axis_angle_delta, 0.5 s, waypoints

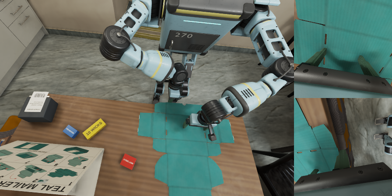R 410 -80 810, 24 0 -97, -97 -2 -24, 0. L 550 52 815, 1 0 -100, 0 -100 0, 100. Base. Camera 782 -209 1497, -48 -1 -87, -10 99 4

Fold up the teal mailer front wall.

right position: 3.3 0.1 4.3; rotation: 0.67 -0.74 -0.06 7.7
left position: -0.4 0.1 -0.7; rotation: -0.02 0.99 -0.10 0.6; gripper: 10.0
base: 0.0 0.0 0.0
